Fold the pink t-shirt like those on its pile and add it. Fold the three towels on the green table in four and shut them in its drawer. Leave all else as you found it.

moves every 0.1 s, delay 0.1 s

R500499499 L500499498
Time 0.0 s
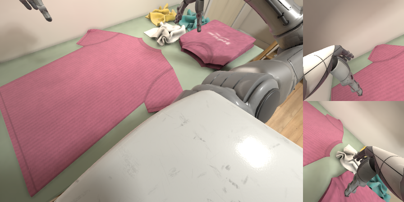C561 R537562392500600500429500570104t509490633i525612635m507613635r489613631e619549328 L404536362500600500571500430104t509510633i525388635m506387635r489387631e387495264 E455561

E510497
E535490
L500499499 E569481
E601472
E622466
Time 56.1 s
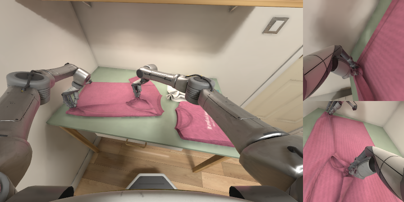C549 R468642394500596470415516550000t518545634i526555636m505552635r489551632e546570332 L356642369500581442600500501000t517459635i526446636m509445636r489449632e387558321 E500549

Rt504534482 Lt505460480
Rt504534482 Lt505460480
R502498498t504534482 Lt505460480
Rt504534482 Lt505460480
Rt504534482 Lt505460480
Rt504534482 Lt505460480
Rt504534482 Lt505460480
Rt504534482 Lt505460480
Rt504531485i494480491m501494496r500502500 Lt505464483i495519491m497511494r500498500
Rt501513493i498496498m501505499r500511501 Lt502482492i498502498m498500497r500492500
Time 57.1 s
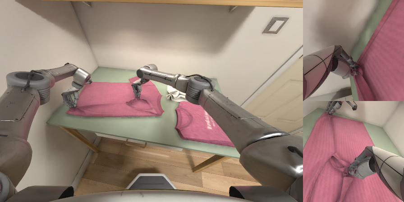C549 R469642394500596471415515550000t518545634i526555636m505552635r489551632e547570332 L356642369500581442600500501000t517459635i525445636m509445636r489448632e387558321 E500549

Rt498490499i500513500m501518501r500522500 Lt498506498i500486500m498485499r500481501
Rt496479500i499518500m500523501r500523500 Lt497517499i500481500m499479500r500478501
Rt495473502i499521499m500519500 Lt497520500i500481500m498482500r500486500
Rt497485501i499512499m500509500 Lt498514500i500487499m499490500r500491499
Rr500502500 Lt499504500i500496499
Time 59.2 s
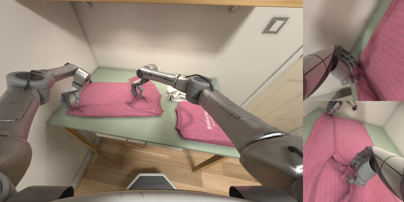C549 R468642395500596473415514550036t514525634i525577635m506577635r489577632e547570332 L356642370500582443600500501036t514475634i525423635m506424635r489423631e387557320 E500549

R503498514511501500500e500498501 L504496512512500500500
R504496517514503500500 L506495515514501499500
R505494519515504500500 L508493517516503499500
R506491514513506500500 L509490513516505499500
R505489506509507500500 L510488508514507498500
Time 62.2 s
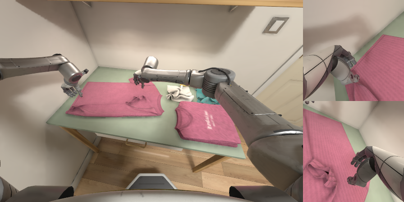C549 R473625403500600500430500571043t514521634i525581635m506580635r489581632e564562334 L367625379500600500596500471036t514475634i525423635m506424635r489423631e362533299 E500549

R495503474500489501500 L491503483500493500500
R495504475500488501500 L491504484500493500500
R496505476499488500500 L492505485500492500500
R497506477499489500500 L492505485500492500500
R497507478500489500500 L493506486500493500500
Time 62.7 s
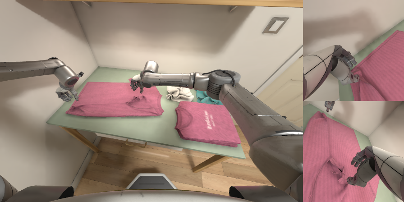C549 R470627391500600500418500557043t514521634i525581635m506580635r489581632e568564334 L363627372500600500598500483036t514475634i525423635m506424635r489423631e359533296 E500549

R497508480500489500500 L493507487499493501500
R497508481499489500500e497499501 L494508487499493501500
R498509483499489500500e498500500 L494509488500494500500
R498511484500490500500e497502500 L494510489500495500500
R499516483500491500500 L494514489500496500500
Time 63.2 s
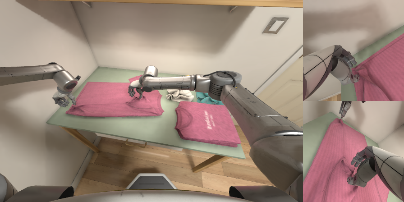C549 R468632381500600500407500537043t514521634i525581635m506580635r489581632e569565333 L358632365500600500600500496036t514475634i525423635m506424635r489423631e358536294 E500549

R498519485500492500500 L495518489500497500500
R499520489500493500500 L496518493
R499517496500495500500 L498516498500499500500e505508507
R500512508500497501500 L499512507
R500508518 L500508515
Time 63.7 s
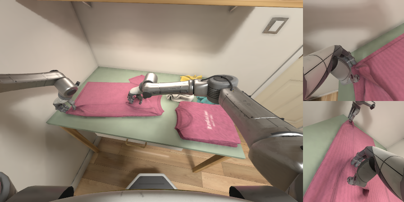C549 R467641376501600500403500526043t514521634i525581635m506580635r489581632e568569332 L356641362500600500600500500036t514475634i525423635m506424635r489423631e358539295 E500549

R500503523 L500505519
R499500523500500500500 L500502518
R499499522 L500499517
R499499522 L501499517
R500499523 L501499517
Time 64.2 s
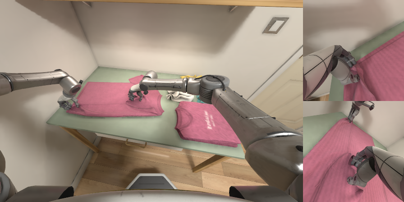C549 R466644387500600500403500525043t514521634i525581635m506580635r489581632e560569333 L355644371501600499600500500036t514475634i525423635m506424635r489423631e363544301 E500549

R499498523 L501499517
R498498523501502500500 L500498518
R498498523501504500500 L501498519
R499499523501505499500 L502498518
R499498522501506499500 L503497518
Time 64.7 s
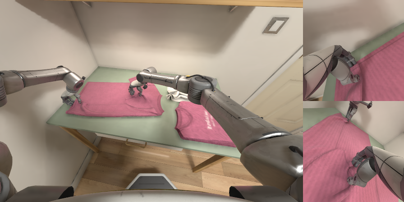C549 R465644401500600500404500528043t514521634i525581635m506580635r489581632e543570332 L355644382501600499600499500036t514475634i525423635m506424635r489423631e370548308 E500549

R500497518500507500500 L503496516501502501500
R501495515501509500500 L503494514501504501500
R503489512501511500500 L506489512501506500500
R504483510501513500500e499490504 L508484511500508500500
R505479508501512500500e507486505 L509480508500508501500
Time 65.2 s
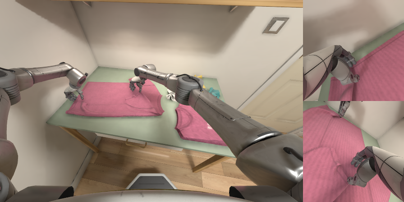C549 R465642411500600499410500543043t514521634i525581635m506580635r489581632e536567331 L357641390501600500600499494036t514475634i525423635m506424635r489423631e373548311 E500549

R505479505501510500500 L509480507501507501500
R505483502500508500500 L508483504501505500500
R504487500500506500500 L506487502500504500500
R502493498 L504492501
L502497499
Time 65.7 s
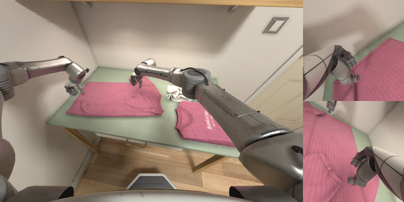C549 R466634414500600499417500556043t514521634i525581635m506580635r489581632e540562334 L360633393500600500599500484036t514475634i525423635m506424635r489423631e372543311 E500549

hold
hold
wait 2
R502498497
hold
hold
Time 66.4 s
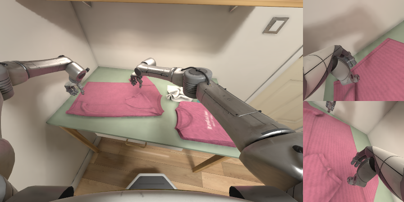C549 R466633414500600500417500556043t514521634i525581635m506580635r489581632e541561334 L360633393500600500599500483036t514475634i525423635m506424635r489423631e372543311 E500549

R501498497
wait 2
L501498499
R501497498e496502499 Le502504502
Re499504500 L501497499e501506501
Re500507501 Le500508501
Re501509501 Le500510500
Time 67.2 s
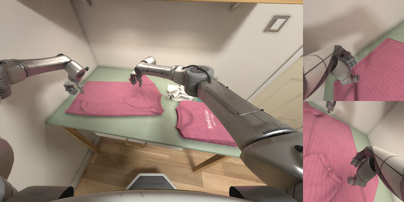C549 R466629414500600500417500556043t514521634i525581635m506580635r489581632e543559335 L360629393499600500599501483036t514475634i525423635m506424635r489423631e372540310 E500549

R502498497e501510501 Le500512500
Re501510501 Le500512500
Re499508501 L501498499e501511500
Re498508501 L501500499e501510501
R501499498 Le502508501
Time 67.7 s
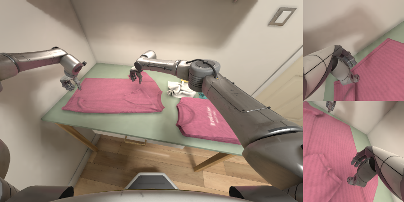C549 R466621414500600500417500556043t514521634i525581635m506580635r489581632e546554336 L360621394500600500599500483036t514475634i525423635m506424635r489423631e370536309 E500549

hold
hold
hold
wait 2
B503500500
B510500500
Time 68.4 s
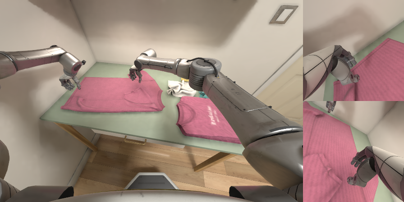C549 R466620414500600500417500556043t514521634i525581635m506580635r489581632e546553336 L360620394500600500599500483036t514475634i525423635m506424635r489423631e370536309 E500549

B520499500
B529498500
B537498500
B543498500
B546498500
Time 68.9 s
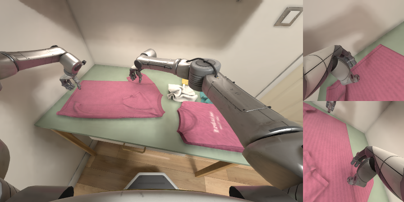C549 R467620415500600500417500556043t514521634i525581635m506580635r489581632e545553336 L361620394500600500599500483036t514475634i525423635m506424635r489423631e371536309 E500549

B546498500
B543498500
B538498500
B531498500
B522499500
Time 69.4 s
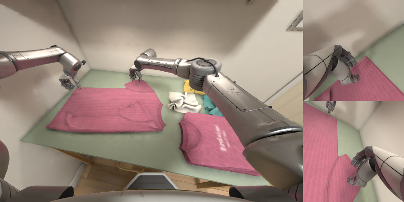C549 R466620414500600499417500556043t514521634i525581635m506580635r489581632e546553335 L360620393500600500599500483036t514475634i525423635m506424635r489423631e370535308 E500549

B511499500
hold
hold
hold
hold
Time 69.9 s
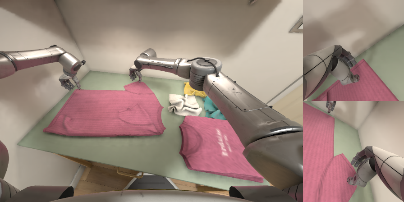C548 R466619414500600500417500556043t514521634i525581635m506580635r489581632e546553337 L360619394500600500599501483036t514475634i525423635m506424635r489423631e370535309 E500549

hold
hold
hold
Lt500501500i500499500m500499500r500499500
R502500499500502500500 L500499501t499504500i500496500m500496500r500496500
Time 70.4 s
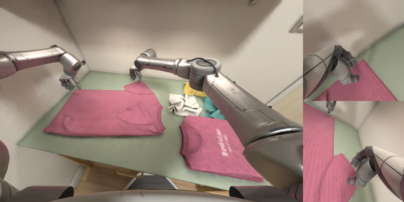C549 R466620414500600500417500556043t514521634i525581635m506580635r489581632e546553336 L360620394500600500599500483036t514475634i525423635m506424635r489423631e370536309 E500549

R502501501500505500500 L499501503r500496500
R503502502500508500500 L497502505500501500500m500497500
R503502503501509500500 L496503506
R504503503501511500500 L496504506500501500500
R504505503500512500500 L497505506
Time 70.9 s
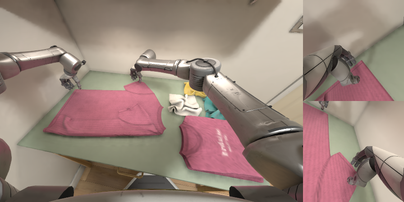C549 R467622416500600500426500568043t514521634i525581635m506580635r489581632e546554336 L358622397500600500598500482044t514479634i525419635m506420635r489419631e372538311 E500549

R503506503500512500500 L497505506501501500500
R503507503501512500500 L497505505
R502507502501512500500 L497506504501501500500
R502507501501511500500 L498506503500501500500
R502507501500509500500 L498507502
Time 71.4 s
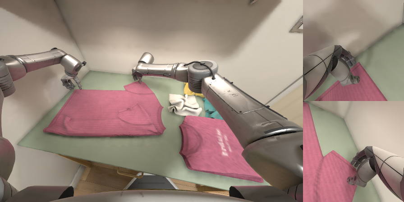C549 R468626419500600500443500582043t514521634i525581635m506580635r489581632e544556335 L357626400500600500598500481044t514479634i525419635m506420635r489419631e374542313 E500549

R503508500500506500500 L498508501
R502509500500504500500 L499509501
R501510499501503500500 L500509500
R501508499501502500500 L501508499
R502507498 L501506499
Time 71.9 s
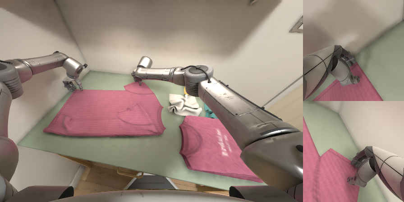C549 R469630419500600500449500586043t514521634i525581635m506580635r489581632e542559335 L356630401500600500598500480044t514479634i525419635m506420635r489419631e376545314 E500549

R502505498 L501504499
R501503498 L501503498
R501501498
hold
hold
R502499497t500502500i500499500m500498500r500497500e496498500 Lt500498500i500501500m500501500r500502500
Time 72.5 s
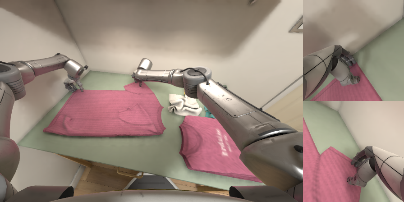C549 R469633420500600500449500586043t514521634i525581635m506580635r489581632e541561334 L356633401500600500598500480044t514479634i525419635m507419635r489419631e377546315 E500549

R502499496t501505500i500496500m500495500r500494500 L502499499t501495500i500504500m500505500r500505500
R503499495
Rt501504500i500496500m500495500r500494500 L503499498t501495500i500504500r500505500
R503500496t501503500i500496500m500495500r500494500 L503499498t501496500i500504500m500505500r500505500
R502500495t500503500i500496500m500495500r500494500 L503499498t501496500i500504500m500505500r500505500
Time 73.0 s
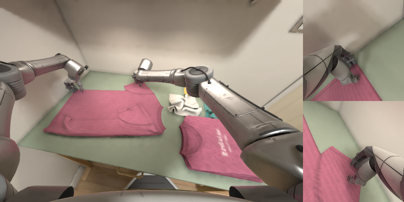C549 R469633419500600500449500586033t515526634i525576635m506575635r489574632e543560335 L356633401500600500598500480035t514474634i525424635m507423635r489425631e377546315 E500549

R503499495t500503500i500496500m500495500r500494500 L503499499500501500500t501496500i500504500m500505500r500505500
R503499495t500503500i500496500m500495500r500494500 Lt501496500i500504500m500505500r500505500
R503500496t500503500i500496500m500495500r500494500 L502499499t501496500i500504500m500505500r500505500
R503500496t500503500i500495500m500495500r500494499 L503499498t501495500i500504500m500505500r500505500
R503499496t500503500i500495500m500495500r500494499 Li500504500m500505500r500505500
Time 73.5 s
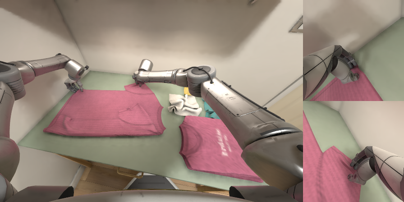C549 R470633417500600500449500586023t515531634i525571635m506568636r489564632e546560335 L357633401500600500598500479024t515470634i525430635m507430635r489433631e376546315 E500549

R503499495t501503501i500495500m500494500r500494500 L502499498t501495500i500504500m500505500r500505500
Rt501503501i500495500m500494500 L502499499t501495500i500504500m500505500r500505500
R502500496t501504500i500495500m500494500r500495500 L502499499t501495500i500504500m500505500r500505500
R502500495t501506500i500494500m500494500r500494500 L502500499t501494500i500504500m500505500r500505500
R503500495t501506500i500494500m500494500r500494500 L503500498t501494500i500504500m500505500r500506500
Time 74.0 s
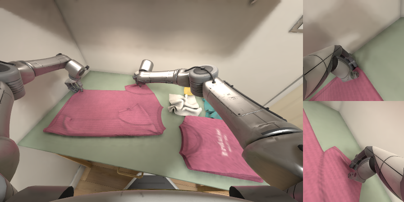C549 R471633416500600500449500586010t516536634i525564636m506560636r489556631e548560335 L358633401500600500598500479013t516465635i525436635m507437636r489440632e376546315 E500549

Rt501505500i500494499m500494499 Lt501493499i500504500m500506499r500506500
Rt501505500i500493499m500493499 L501500499t501493499i500504500m500506499r500506500
Rt501506500i500494500 Lt501493499i500504500m500506499
Rm500498499 Li500505500m500505500
Rt501503499i499494499 Lt500498499i500505500m500506500
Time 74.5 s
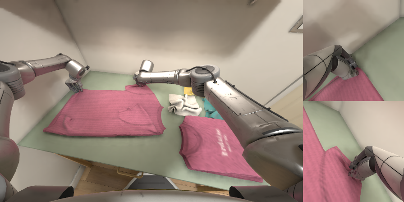C549 R471633415500600500449500586000t517540635i526557636m507555636r489551632e549560335 L358633400500600500598500479003t517461635i525441635m507443636r489447632e376546315 E500549

Rt502518494i498491496m499492497 Li500506499m500502499
Rt504530487i496484493m499488495 Lt501495499m499502499
Rt505540480i494479490m499486493 Lt502481495i498507497m499505497
Rt505539481 Lt504469488i496513494m499509496
Rt505538481i493482491 Lt505460481i495518491m499513494
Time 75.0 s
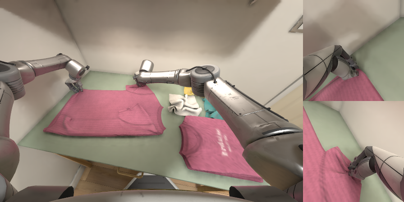C549 R471633415500600500449500586000t517543635i527554636m503553636r489551632e549560335 L358633401500600500598500479001t517461635i525445636m506444636r489448632e376546315 E500549

Rt505537481 Lt505461481i496519490m499513493
Rt505536481i494480490 Lt505461481
Rt505536481 Lt505461481
Rt505536481 Lt505462481
Rt505536482 Lt505462481
Rt505536482 Lt505462481
Rt505536482 Lt505462481i497521490
R501497498t505536482 L501498498t505462481
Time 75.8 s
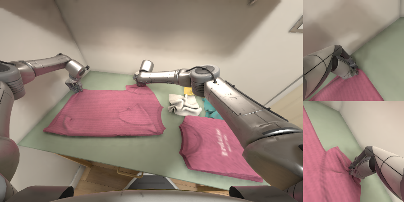C549 R471633415500600500449500586000t517544635i525556636m502551635r489549631e549560335 L358633401500600500598500479000t517460635i524444636m507444636r489448632e376546315 E500549

R501492496t505535482 L501496497501500500500t505462481
R501486493501500500500t505535482 L500492495502500500500t505462481
R501480489502500501500t504535482 L500488493t505462481
R501477486503500501500t504535482 L501485492502500500500t505462481
R501477484502500500500t504535482 L501485491503499500500t505462481
